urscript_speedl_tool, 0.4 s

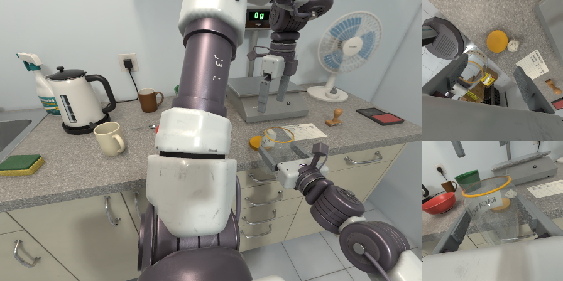R 198 354 451, -23 7 97, 97 0 23, 93. L 185 251 546, 0 100 0, 71 0 70, 98. Camera 433, 0 59 81, 100 0 0

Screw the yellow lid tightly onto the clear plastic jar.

speedl(in_tool([0.000, 0.000, 0.000, 0.00, 0.00, 0.00]), a=5) # right
rq_move(41) # right
speedl(in_tool([0.032, 0.025, 0.106, 0.00, -0.02, 1.14]), a=5) # left
rq_move(15) # left
